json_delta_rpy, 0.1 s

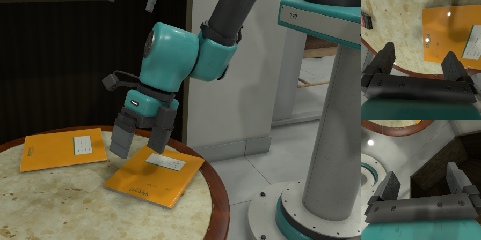R 636 -239 834, 33 14 -93, 80 -57 20, 94. L 741 129 626, 35 8 -93, -83 -43 -35, 94. Camera 915 675 973, -38 -81 -45, -91 41 3

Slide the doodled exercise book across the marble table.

{"right": {"position": {"x": 0.0, "y": 0.1, "z": 0.0}}, "left": {"position": {"x": 2.0, "y": -4.3, "z": -10.4}, "rotation": {"roll": 1.6, "pitch": -0.1, "yaw": -1.1}}}
